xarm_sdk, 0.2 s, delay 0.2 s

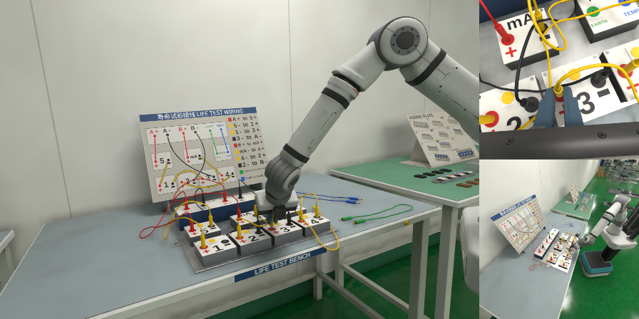R 632 176 76, 41 -44 -80, -72 -70 1, 10. Base. Camera 225 874 421, 58 -79 -19, -81 -58 -7
arm.set_servo_cartesian([632.1, 175.7, 76.0, 179.3, -36.9, -45.3])
arm.set_gripper_position(78)
base.move(0.0, 0.0, 0.0)

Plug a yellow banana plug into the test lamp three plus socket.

arm.set_servo_cartesian([632.6, 174.8, 61.3, 179.3, -36.7, -45.2])
arm.set_gripper_position(0)
